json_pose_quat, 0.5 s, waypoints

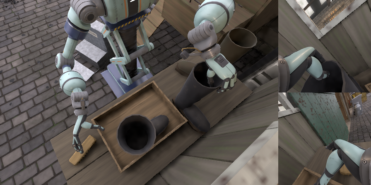R 542 -529 143, 87 22 -44, 22 -98 -5, 96, tips 15 -22 118, 21 112 121, 4 117 119, -12 117 116. L 693 15 349, 36 8 -93, -93 -5 -37, 16, tips 15 -30 124, 21 -61 126, 4 -61 125, -12 -61 122. Camera 700 -367 809, -33 23 -92, 57 82 0
{"right": {"position": [0.542, -0.529, 0.143], "rotation": [0.078, -0.844, -0.080, -0.524], "gripper": 0.096, "thumb": [0.015, -0.022, 0.118], "index": [0.021, 0.112, 0.121], "middle": [0.004, 0.117, 0.119], "ring": [-0.012, 0.117, 0.116]}, "left": {"position": [0.693, 0.015, 0.349], "rotation": [0.155, -0.718, 0.670, -0.108], "gripper": 0.016, "thumb": [0.015, -0.030, 0.124], "index": [0.021, -0.061, 0.126], "middle": [0.004, -0.061, 0.125], "ring": [-0.012, -0.061, 0.122]}}

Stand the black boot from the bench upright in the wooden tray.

{"right": {"thumb": [0.015, -0.023, 0.118], "index": [0.021, 0.116, 0.119]}, "left": {"gripper": 0.001, "thumb": [0.015, -0.039, 0.124], "index": [0.021, -0.051, 0.126], "middle": [0.004, -0.051, 0.125], "ring": [-0.012, -0.052, 0.122]}}
